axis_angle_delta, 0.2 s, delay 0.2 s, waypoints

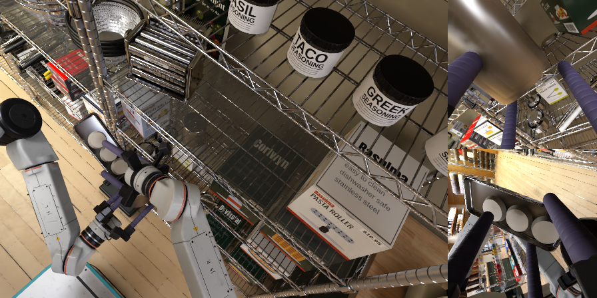R 498 84 232, 0 92 -40, 86 -20 -46, 82. L 504 20 76, 99 0 14, 7 -87 -49, 100. Camera 338 -263 937, 47 19 -86, 63 -76 17

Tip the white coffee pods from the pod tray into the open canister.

right position: -0.1 -1.4 0.6; rotation: 1.00 -0.02 0.00 16.7; gripper: 6.7
left position: 0.0 0.0 0.0; rotation: -0.31 -0.86 0.40 0.1; gripper: 8.3
